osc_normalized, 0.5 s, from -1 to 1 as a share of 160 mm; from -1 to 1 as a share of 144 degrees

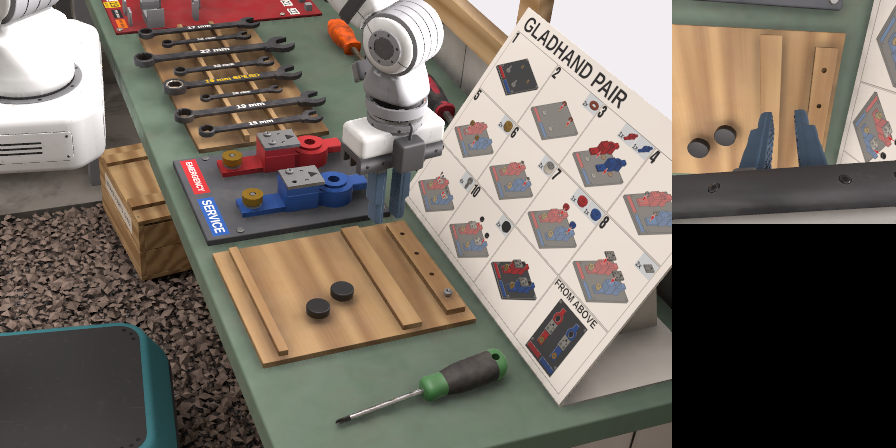R 499 -458 85, 0 0 -100, 96 29 0, 18. Base. Camera 193 -1447 775, 20 80 -57, 98 -20 5

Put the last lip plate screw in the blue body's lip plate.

[0.183, -0.283, 0.000, -0.003, 0.000, 0.288, 0.66, 0.000, 0.000, 0.000]
